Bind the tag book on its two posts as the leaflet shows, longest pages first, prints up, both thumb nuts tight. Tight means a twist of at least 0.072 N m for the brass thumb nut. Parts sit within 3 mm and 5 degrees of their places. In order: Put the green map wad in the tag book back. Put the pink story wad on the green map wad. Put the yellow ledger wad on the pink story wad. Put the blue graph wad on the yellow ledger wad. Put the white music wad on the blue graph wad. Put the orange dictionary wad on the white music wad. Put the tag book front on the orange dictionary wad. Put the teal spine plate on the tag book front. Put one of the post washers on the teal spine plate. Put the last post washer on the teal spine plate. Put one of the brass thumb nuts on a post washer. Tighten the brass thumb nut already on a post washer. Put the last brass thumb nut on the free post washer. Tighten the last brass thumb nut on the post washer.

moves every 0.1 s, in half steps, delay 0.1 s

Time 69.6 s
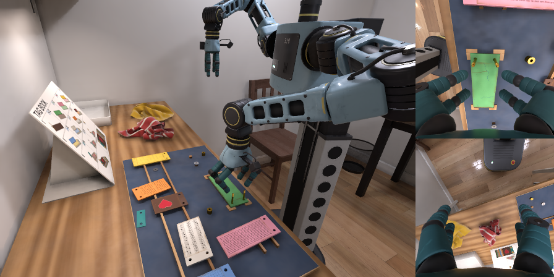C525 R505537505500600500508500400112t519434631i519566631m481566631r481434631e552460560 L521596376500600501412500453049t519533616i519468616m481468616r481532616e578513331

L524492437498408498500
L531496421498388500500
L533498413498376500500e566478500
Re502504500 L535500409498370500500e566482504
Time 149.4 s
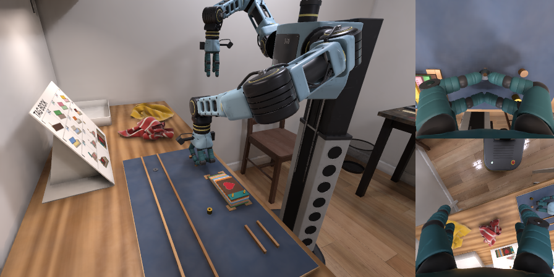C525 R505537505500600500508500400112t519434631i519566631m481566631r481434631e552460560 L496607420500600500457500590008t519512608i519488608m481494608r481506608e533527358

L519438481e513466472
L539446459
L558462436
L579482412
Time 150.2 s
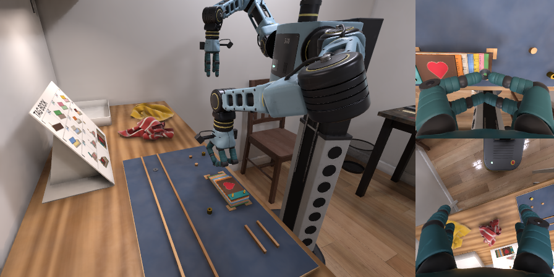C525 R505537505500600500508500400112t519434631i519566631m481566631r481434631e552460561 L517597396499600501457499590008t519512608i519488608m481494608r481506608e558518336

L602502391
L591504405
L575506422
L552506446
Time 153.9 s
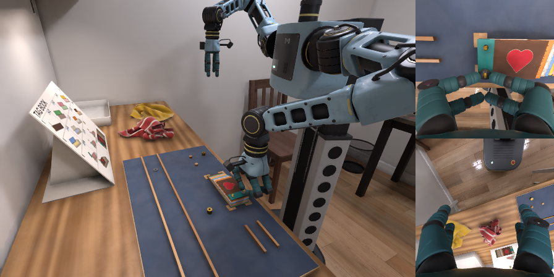C525 R505537505500600500508500400112t519434631i519566631m481566631r481434631e552459560 L532602374500600500457500590014t519515609i519485609m481490608r481509608e585512331

hold
Lm500496500
Lm500498501r500502501
hold
Lm500499501
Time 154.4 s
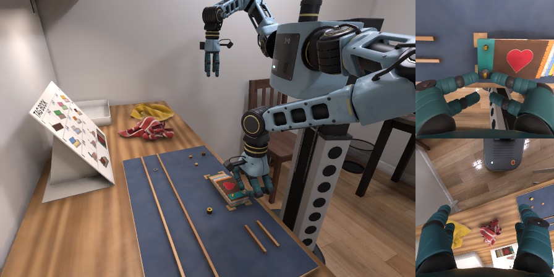C525 R505537505500600500508500400112t519434631i519566631m481566631r481434631e552459560 L532602374500600500457500590016t519516609i519484609m481484609r481516609e585512331

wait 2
L502480502
L500462502500498500500
L488456508500492500500
L473464517500484500500
L445478532500468500500
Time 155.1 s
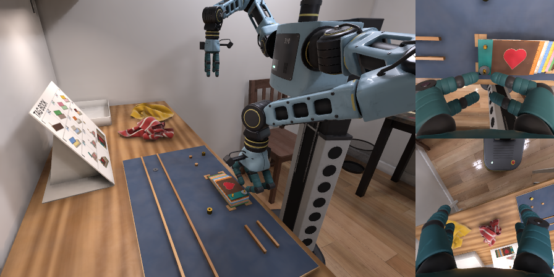C525 R505537505500600500508500400112t519434631i519566631m481566631r481434631e552459560 L531597374500600500455500589016t519516609i519484609m481484609r481516609e585511331

L416490545500452500500
L392496559500438500500e369522522
L378498568500430500500
L372498570500426500500
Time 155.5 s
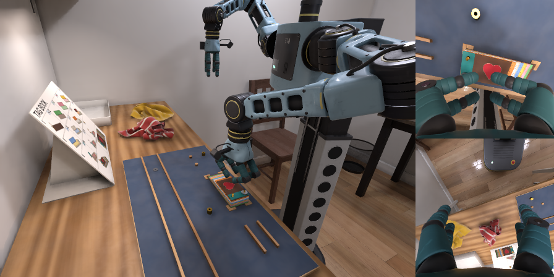C525 R505537505500600500508500400112t519434631i519566631m481566631r481434631e552460560 L517595382501600500432500573016t519516609i519484609m481484609r481516609e565515333

L370498574500424502500
L368496574500422502500
L367496576500422502500
L368498574500422502500
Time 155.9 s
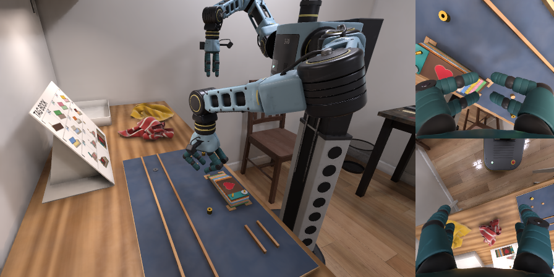C525 R505537505500600500508500400112t519434631i519566631m481566631r481434631e552460560 L494595394501600500407501536016t519516609i519484609m481484609r481516609e544518345

L368498574500424504500
L368500574500424504500
L372500572500424504500
L386508564500432504500
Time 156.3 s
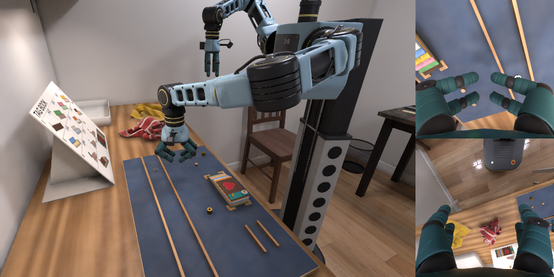C525 R505537505500600500508500400112t519434631i519566631m481566631r481434631e553460560 L471595406502600500400502492016t519516609i519484609m481484609r481516609e527522363

L404518553500442504500
L433536538500460504500
L459548523498474504500
L482542509
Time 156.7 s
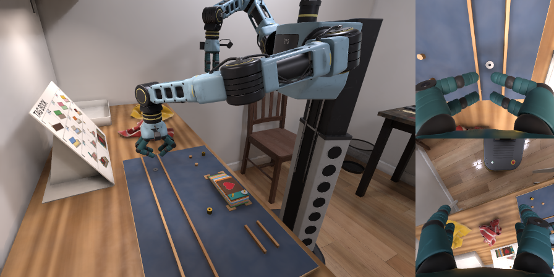C525 R505537505500600500508500400112t519434631i519566631m481566631r481434631e553460560 L455599415502600501408502461016t519516609i519484609m481484609r481516609e520525381

L492526500
L498512496
L502504498500500502500
hold
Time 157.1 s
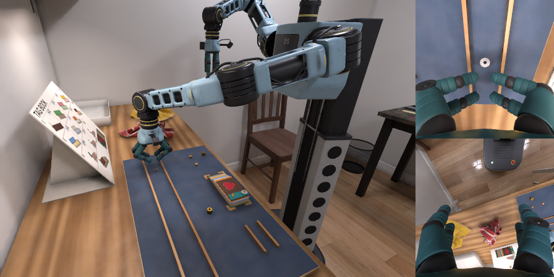C525 R505537505500600500508500400112t519434631i519566631m481566631r481434631e553460561 L453603416501600500409500457016t519516609i519484609m481484609r481516609e520527384

L502500498
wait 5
L504498498
hold
hold
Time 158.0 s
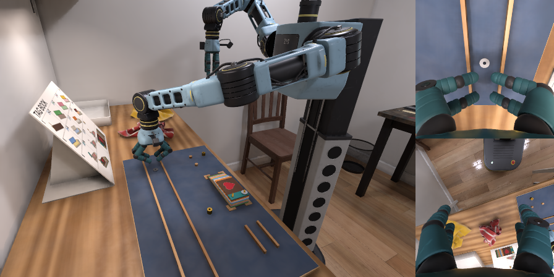C525 R505537505500600500508500400112t519434631i519566631m481566631r481434631e553460561 L453603416500600500410500457016t519516609i519484609m481484609r481516609e520527384

L504498498
hold
hold
hold
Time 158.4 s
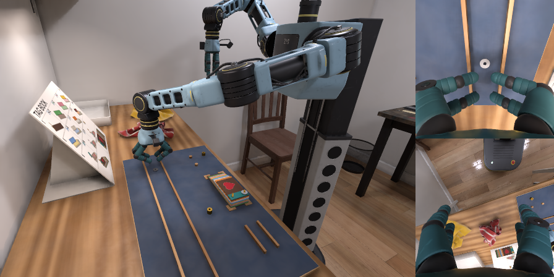C525 R505537505500600500508500400112t519434631i519566631m481566631r481434631e553460561 L454603416500600500409500457016t519516609i519484609m481484609r481516609e520527383

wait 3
L504514494
L506528488
L508536488
L506532490
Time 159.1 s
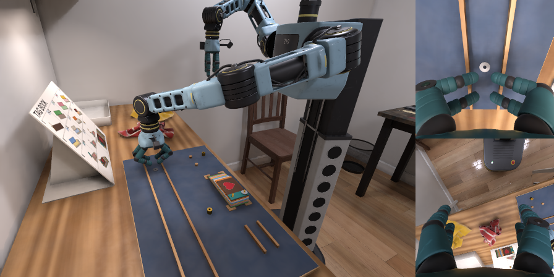C525 R505537505500600500508500400112t519434631i519566631m481566631r481434631e553460561 L454607414500600500409500457016t519516609i519484609m481484609r481516609e521529384

L504522494
L504514498
hold
hold
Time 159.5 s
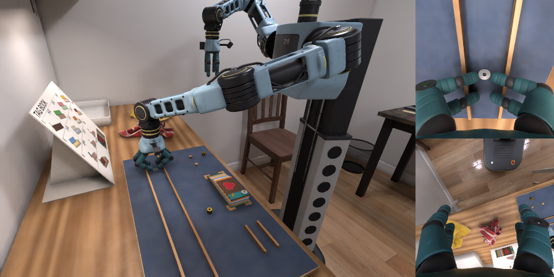C525 R505537505500600500508500400112t519434631i519566631m481566631r481434631e553460561 L454610414500600500409500457015t519516609i519484608m481485608r481516609e521530385

Lt500496501i500504501m500504501r500495500
Lm500504501
L502502498t500495500i500504501m500504501r500495500
Lt500499500i500500501m500505501r500495500
Lm500505500r500495500
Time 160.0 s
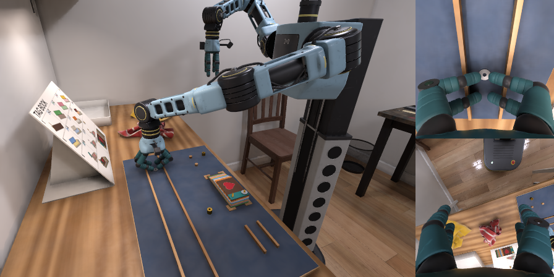C525 R505537505500600500508500400112t519434631i519566631m481566631r481434631e552460561 L454610414500600500409500457009t519512609i519487609m481489609r481511609e521530385

Lt500501500m500505500r500495500
Lt500499499i500501499m500501499r500500499
Lt500498499i500503499m500502498r500498498
Lt500497498i500504498m500503497r500498497
Lt500497498i500505497r500496497
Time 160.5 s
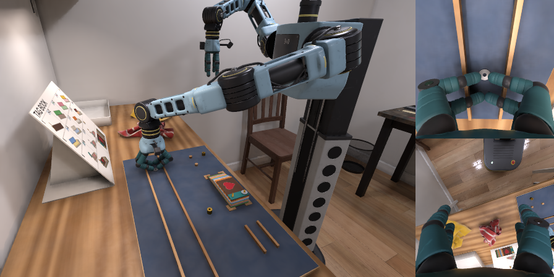C525 R505537505500600500508500400112t519434631i519566631m481566631r481434631e552460561 L454610414500600500409500457008t519511608i519488608m481494608r481506608e521530385

Lt500496498i500505497m500504497
Li500506497r500496497
Lm500504497
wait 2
L502490498
L504478498
L510454494
L522436489
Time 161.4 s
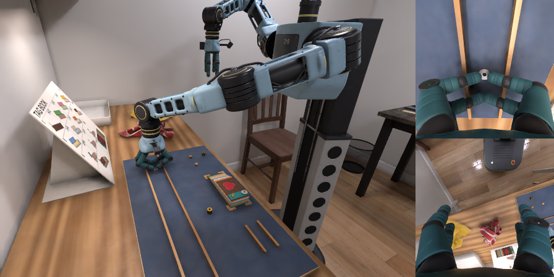C525 R505537505500600500508500400112t519434631i519566631m481566631r481434631e553460561 L454608414500600500410500457007t519511609i519488609m481494607r481506607e521529382

L545434473
L569444456
L596466439
L614482428
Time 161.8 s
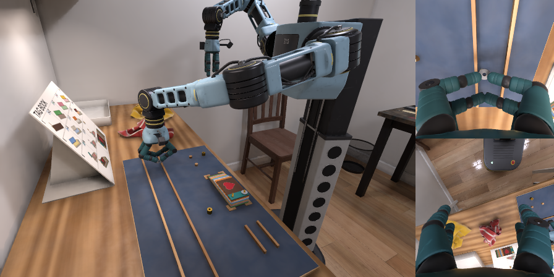C525 R505537505500600500508500400112t519434631i519566631m481566631r481434631e553460561 L462598409499600499410499457007t519511608i519488609m481494607r481506607e526524366

L629494420e584482385
L635498418e594478393
L635500418i500507496r500496498
L635500420
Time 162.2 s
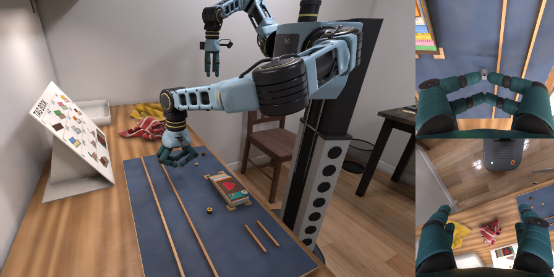C525 R505537505500600500508500400112t519434631i519566631m481566631r481434631e552459561 L483597396498600499409498458007t519511608i519488609m481494607r481506607e542520346

L633500420
L631500422
L616504432
L598508443
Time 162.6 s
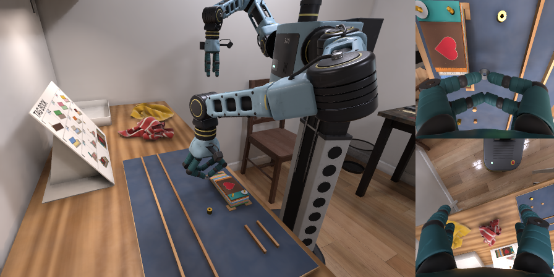C525 R505537505500600500508500400112t519434631i519566631m481566631r481434631e552459561 L504597383499600500410499457007t519511609i519488609m481494607r481506607e562517335

L567506460
L541504477
L520502489
hold
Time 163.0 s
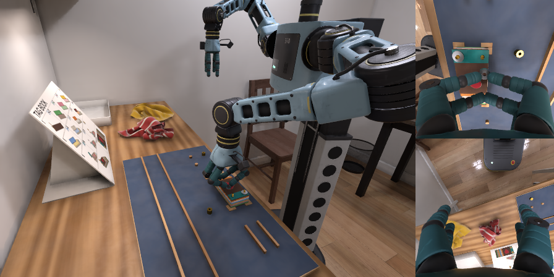C525 R505537505500600500508500400112t519434631i519566631m481566631r481434631e552459560 L515598376499600500410499457007t519511609i519488609m481494607r481506607e571515332

hold
hold
hold
Li500507494
hold
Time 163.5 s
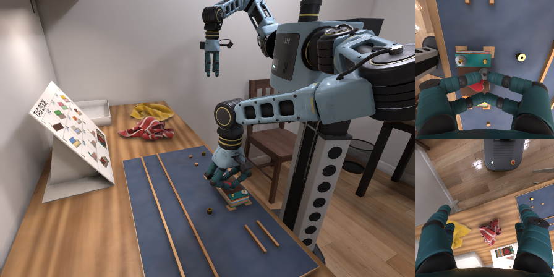C525 R505537505500600500508500400112t519434631i519566631m481566631r481434631e552459560 L516598376500600500410500457007t519511609i519488609m481494607r481506607e572515332

L500498502
L500498504
hold
hold
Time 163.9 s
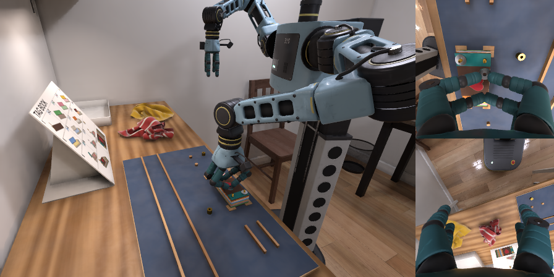C525 R505537505500600500508500400112t519434631i519566631m481566631r481434631e552459560 L516598376500600500409500457007t519511609i519488609m481494607r481506607e571515332

hold
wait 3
L506500492
L508502486
L511504480
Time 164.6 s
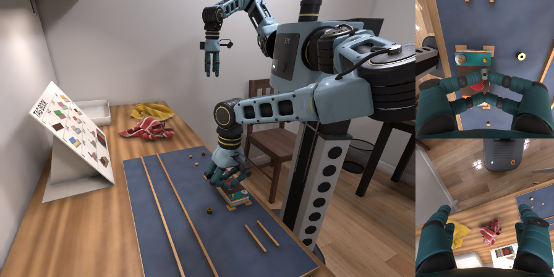C525 R505537505500600500508500400112t519434631i519566631m481566631r481434631e552459560 L516598375500600500409500457007t519511609i519488608m481494607r481506607e572515332

L511504480
L508504486
L506506494
L504512498
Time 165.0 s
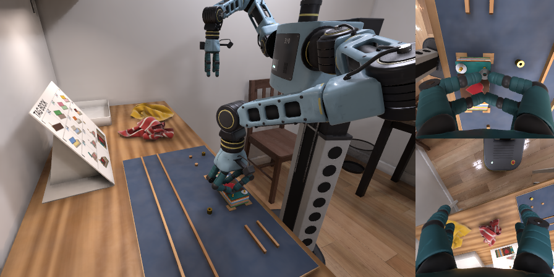C525 R505537505500600500508500400112t519434631i519566631m481566631r481434631e552459560 L517599372500600500409500458007t519511609i519488608m481494607r481506607e574514331

L502516500
L502516500
L502510500
L502506502
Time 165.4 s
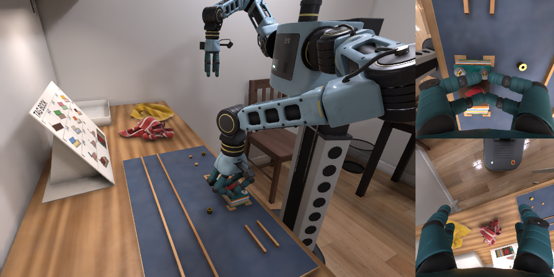C525 R505537505500600500508500400112t519434631i519566631m481566631r481434631e552459560 L517602372500600500410500457007t519511609i519488608m481494607r481506607e574515332

hold
hold
hold
L500498500t500498499i500503498m500502499r500498499
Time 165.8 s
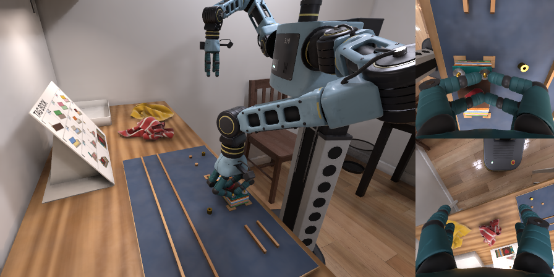C525 R505537505500600500508500400112t519434631i519566631m481566631r481434631e552459560 L517602372500600500410500457007t519511609i519488608m481494607r481506607e573515332

Lt500499500i500500501m500501500r500501500
Lt500502500i500498500m500498500r500502500
Lt500505500i500495500m500496500r500504500
Lm500492500r500507500
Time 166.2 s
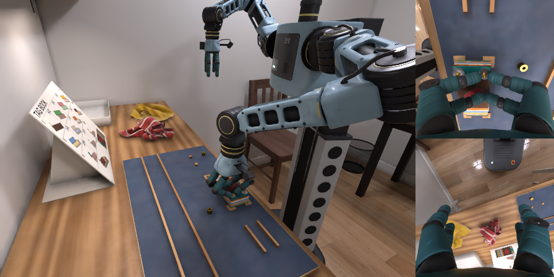C525 R505537505500600500508500400112t519434631i519566631m481566631r481434631e552459560 L517602372500600500409500457011t519513609i519486609m481492608r481508608e573515332

Li500498500m500492500r500507500
Lm500494501r500506501
hold
hold
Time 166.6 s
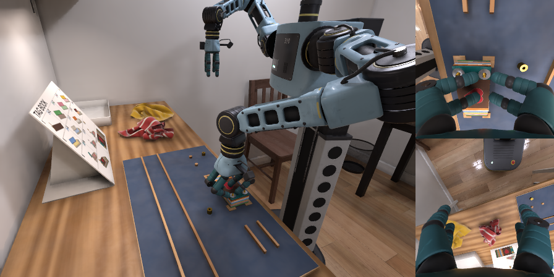C525 R505537505500600500508500400112t519434631i519566631m481566631r481434631e552459560 L517602372500600500409500457016t519516609i519484609m481484609r481516609e573515332

hold
L502480502
L502464504
L498458514
L493464532
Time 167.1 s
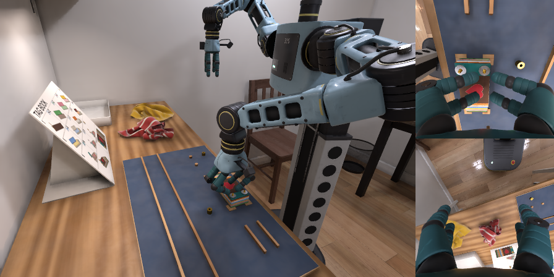C525 R505537505500600500508500400112t519434631i519566631m481566631r481434631e552459560 L517598373500600500410500457016t519516609i519484609m481484609r481516609e575514331

L484476562t500498499i500503499m500503499r500497499
L473488591t500499500i500500501m500500501r500500501
L466496617t500498499i500502499m500503499r500497499e395522533
L462498635t500499500i500500501m500500501r500500501
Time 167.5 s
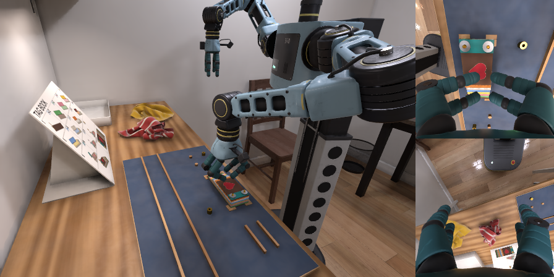C525 R505537505500600500508500400112t519434631i519566631m481566631r481434631e552459560 L513595386500600500410500457014t519515609i519485609m481485609r481515609e564517334

L459498643
L459498647t500500501
L459498647m500499500
L459498647
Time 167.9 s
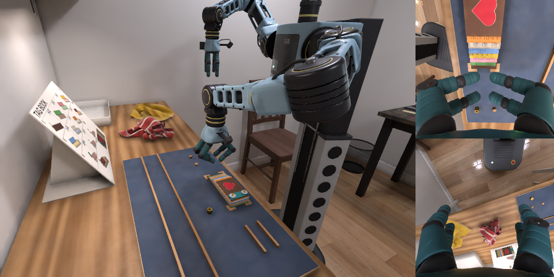C525 R505537505500600500508500400112t519434631i519566631m481566631r481434631e552460560 L505595410501600499410500457013t519515609i519485609m481486609r481515609e542522347

L459498647e402522611
L461502643e414518617
L466512627
L471526603
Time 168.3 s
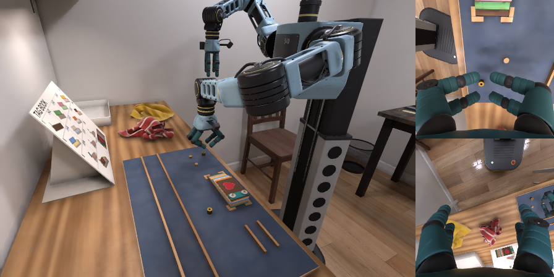C525 R505537505500600500508500400112t519434631i519566631m481566631r481434631e552460560 L498596434501600499410500457013t519515609i519485609m481485609r481515609e527525366

L480534569
L489534540
L495524518
hold
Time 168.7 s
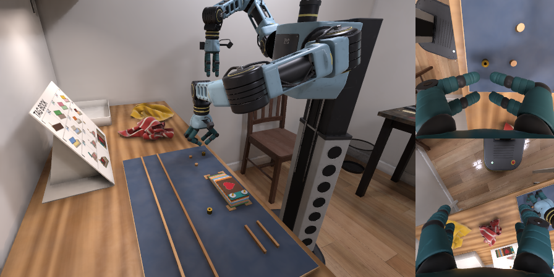C525 R505537505500600500508500400112t519434631i519566631m481566631r481434631e552460560 L495601444501600499410500457013t519515609i519485609m481485609r481515609e523529375

hold
hold
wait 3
L502500496
hold
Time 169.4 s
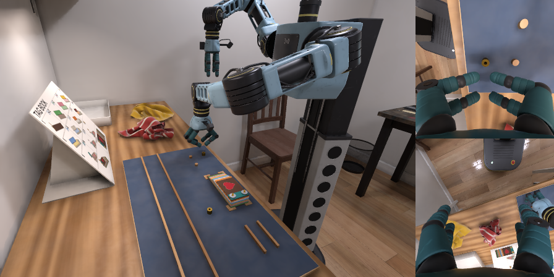C525 R505537505500600500508500400112t519434631i519566631m481566631r481434631e552460561 L495602444500600500409500457013t519515609i519485609m481485609r481515609e523529375

hold
hold
L502498498
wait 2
L504514492
L507528484
